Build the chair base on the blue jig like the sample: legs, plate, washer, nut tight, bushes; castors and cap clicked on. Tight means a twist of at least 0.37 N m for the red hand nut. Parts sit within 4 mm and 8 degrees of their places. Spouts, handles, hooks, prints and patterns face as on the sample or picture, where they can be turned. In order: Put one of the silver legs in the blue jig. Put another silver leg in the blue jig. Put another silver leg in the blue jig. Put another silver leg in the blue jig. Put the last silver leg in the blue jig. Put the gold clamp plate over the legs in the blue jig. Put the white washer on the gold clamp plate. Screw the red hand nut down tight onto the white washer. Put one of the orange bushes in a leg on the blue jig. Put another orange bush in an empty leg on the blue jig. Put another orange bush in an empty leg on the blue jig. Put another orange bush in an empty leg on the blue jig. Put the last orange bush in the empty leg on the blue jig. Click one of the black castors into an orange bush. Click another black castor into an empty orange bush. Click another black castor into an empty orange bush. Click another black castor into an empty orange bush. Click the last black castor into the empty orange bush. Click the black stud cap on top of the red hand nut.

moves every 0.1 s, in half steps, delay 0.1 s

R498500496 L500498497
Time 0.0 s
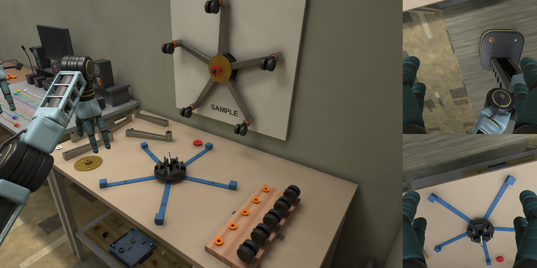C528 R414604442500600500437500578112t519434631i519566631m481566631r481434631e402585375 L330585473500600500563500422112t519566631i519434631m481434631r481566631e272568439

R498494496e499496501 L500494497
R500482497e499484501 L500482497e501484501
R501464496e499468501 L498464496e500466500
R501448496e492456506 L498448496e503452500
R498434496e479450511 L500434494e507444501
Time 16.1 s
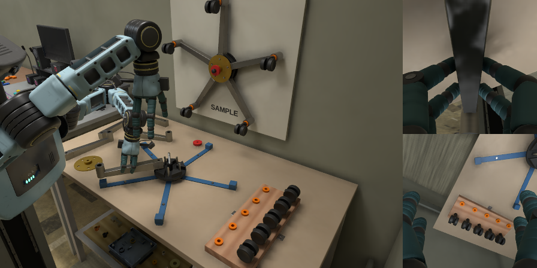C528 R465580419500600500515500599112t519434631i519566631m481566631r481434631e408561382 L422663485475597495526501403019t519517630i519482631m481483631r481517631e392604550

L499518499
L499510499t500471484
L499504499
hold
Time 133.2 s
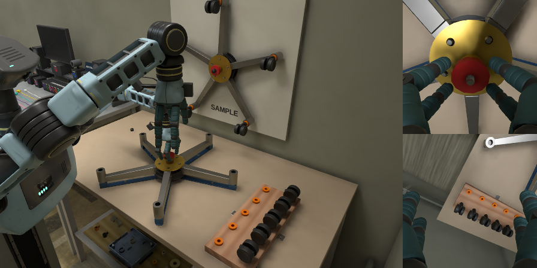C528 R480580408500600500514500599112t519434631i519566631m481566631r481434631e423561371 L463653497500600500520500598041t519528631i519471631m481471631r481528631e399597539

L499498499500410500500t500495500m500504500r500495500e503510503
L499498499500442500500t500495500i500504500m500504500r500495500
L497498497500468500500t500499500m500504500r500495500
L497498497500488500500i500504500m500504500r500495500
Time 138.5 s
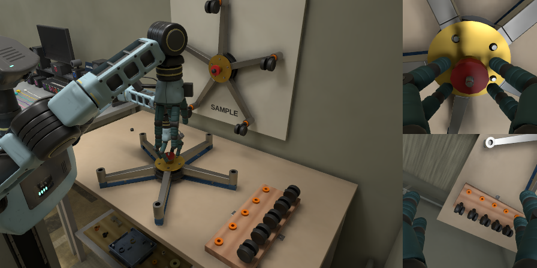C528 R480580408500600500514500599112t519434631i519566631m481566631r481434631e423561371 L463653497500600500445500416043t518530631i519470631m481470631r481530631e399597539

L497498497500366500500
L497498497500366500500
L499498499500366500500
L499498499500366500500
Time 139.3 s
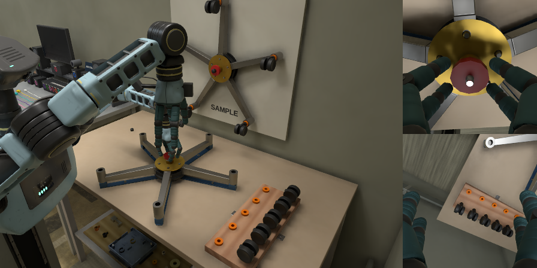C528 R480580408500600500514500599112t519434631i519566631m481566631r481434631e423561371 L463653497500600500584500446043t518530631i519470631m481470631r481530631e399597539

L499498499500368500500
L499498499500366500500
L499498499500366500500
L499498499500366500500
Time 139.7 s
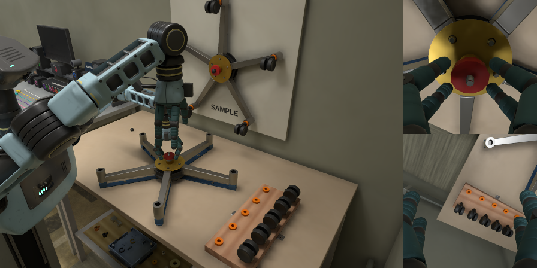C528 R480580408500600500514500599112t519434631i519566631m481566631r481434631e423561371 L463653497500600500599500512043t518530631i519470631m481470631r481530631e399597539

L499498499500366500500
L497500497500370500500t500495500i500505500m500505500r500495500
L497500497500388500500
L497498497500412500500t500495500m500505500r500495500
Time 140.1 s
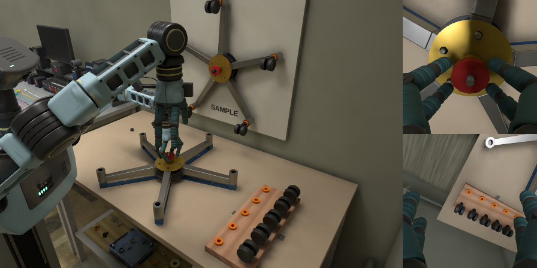C528 R480580408500600500514500599112t519434631i519566631m481566631r481434631e423561371 L463653497500600500562500579039t518527631i519472631m481472631r481527631e399597539

L499498499500444500500t500495500i500504500m500505500r500495500
L499498499500468500500t501500500i500504500m500505500r500495500
L497498497500490500500t500501500i500504500m500505500r500499500
L497498497501506499500t500498499i500501500m500502499r500498499
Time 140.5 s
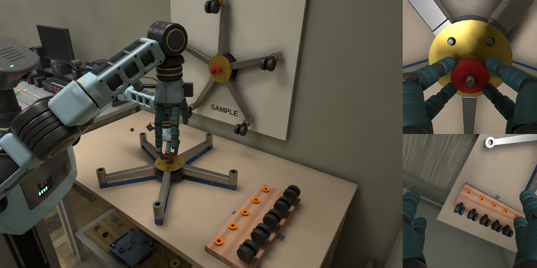C528 R480580408500600500514500599112t519434631i519566631m481566631r481434631e423561371 L463653497500600500532500595033t519526631i519477631m481477631r481523631e399597539

L496498499501528499500t500493499i500505499m500506498r500493498
L497498500500552500500t500492498i500507498m500508497r500489497
L497498500500586500500i500508498
L497498497500614500500i500509497m500509497r500490497
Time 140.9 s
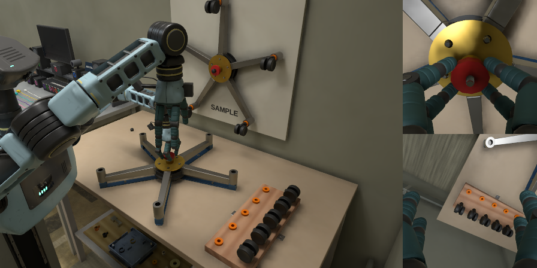C528 R480580408500600500514500599112t519434631i519566631m481566631r481434631e423561371 L463653497500600500556500583029t519523631i519477631m481478631r481522631e399597539

L497498497500630500500
L497498497500636500500t500494499i500510497m500510497r500489497
L497498497500638500500t500492498i500511497m500511497r500487496
L497498497500638500500m500512497e500506503
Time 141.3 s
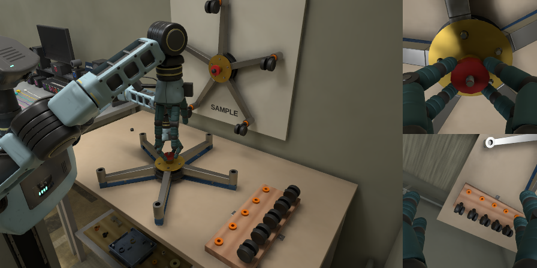C528 R480580408500600500514500599112t519434631i519566631m481566631r481434631e423561371 L463653497500600500598500519029t519523631i519478631m481478631r481522631e399597539

L499498499500638500500i500512497
L499498499500638500500
L499498499500638500500i500512496
L499498499500638500500
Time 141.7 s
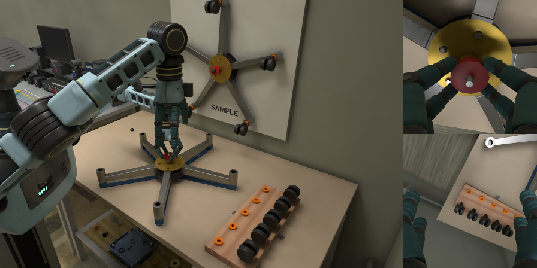C528 R480580408500600500514500599112t519434631i519566631m481566631r481434631e423561371 L463653497500600500581500442028t519522630i519478631m481478631r481521631e399597539

L499498499500638500500
L499498499500638500500
L499498499499638499500
L499498499499638499500
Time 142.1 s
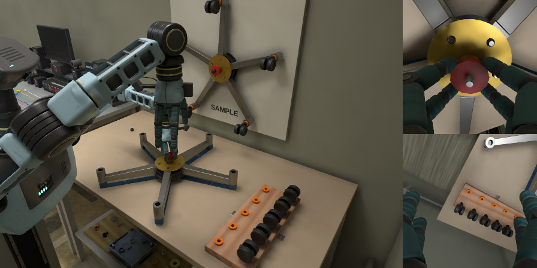C528 R480580408500600500514500599112t519434631i519566631m481566631r481434631e423561371 L463653497500600500513500401028t519522630i519478631m481478631r481521631e399597539

L499498499500638500500
L499498499500634500500
L497498497500616500500
L497496497500592500500
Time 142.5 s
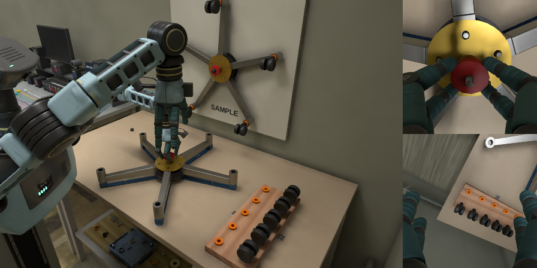C528 R480580408500600500514500599112t519434631i519566631m481566631r481434631e423561371 L463653497500600500440500420028t519522630i519478631m481478631r481521631e399597539

L498496496500560500500
L498496496500536500500
hold
hold
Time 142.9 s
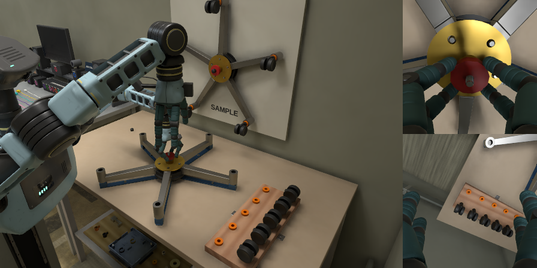C528 R480580408500600500514500599112t519434631i519566631m481566631r481434631e423561371 L463653497500600500421500439028t520522630i519477631m481479631r481521631e399597539

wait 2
L498498496500504500500t499489497i501520493m501519493r501480493
L498498496500508500500t499485495i501525490m501524490r501475490
L498498496500518500500i501525490m501524490r501475489
L498496496500528500500i501525489m501524489r501475489
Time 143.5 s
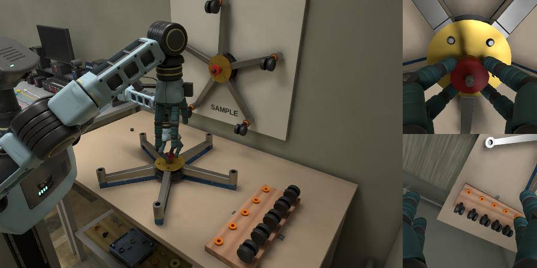C528 R480580408500600500514500599112t519434631i519566631m481566631r481434631e423561371 L463653497500600500419500441027t520521630i519478630m481479631r481520631e399597539

L498496496500536500500i501525489m501524489r501475489
L498496496499536499500t498486495i501525489m501524490r501475489
L498496496499528499500i501525490m501524490r501475489
L498496496500520500500i501525490m502524490r501475489
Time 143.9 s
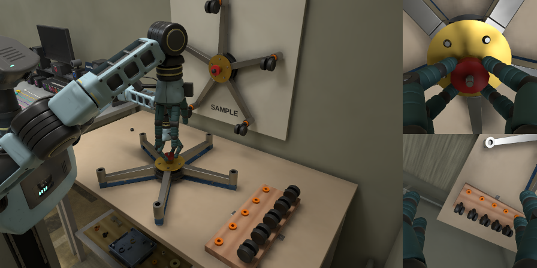C528 R480580408500600500514500599112t519434631i519566631m481566631r481434631e423561371 L463654497500600500410500457027t520521630i519478630m481479630r481520631e399597539

Li502525489m502524490r502475489
Li502525489m502524490r502475489
Li502525489m502524490r502475489
Li502525489m502524490r502475489
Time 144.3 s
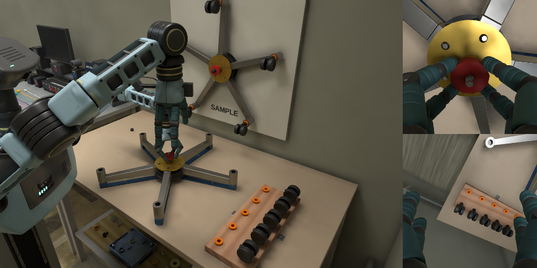C528 R480580408500600500514500599112t519434631i519566631m481566631r481434631e423561371 L463654497500600500408500462027t520521630i519478630m481479630r481520631e399597539

Li502525489m502524490r502475489
Li502525489m502524490r502475489
Li502525489m502524490r502475489
L498496496499508499500i502525489m502524490r502475489
L498496496499518499500i502525489m502524490r502475489
L498496496500534500500i502525489m502524490r502475489
L498496496500548500500i502525489m502524490r502475489
L498496496500556500500i502525489m502524490r502475489
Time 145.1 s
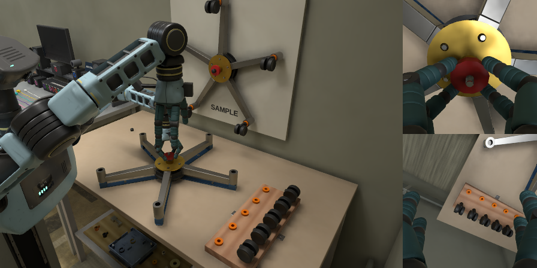C528 R480580408500600500514500599112t519434631i519566631m481566631r481434631e423561371 L463654497500600500404500472027t520521630i519478630m481479630r481520631e399597539

L498496496500552500500i502525489m502524490r502475489
L498496496501538499500i502526489m502524490r502475489
Li502526489m502523490r502475489
L497496494500512500500i502526489m503523490r503475489
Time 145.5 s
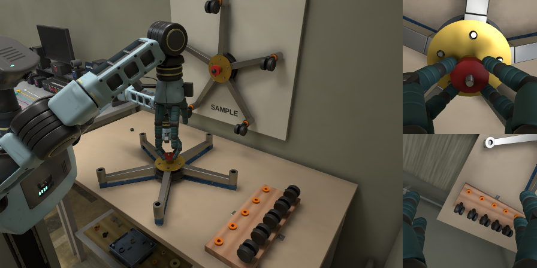C528 R480580408500600500514500599112t519434631i519566631m481566631r481434631e423561371 L463654498500600500400500496027t520521630i519478630m481480630r481521631e399597539

Li503526489m503523490r503475489
Li503527489m503523490r503475489
Li503527489m503522491r503475489
Li503527489m503522491r503475489
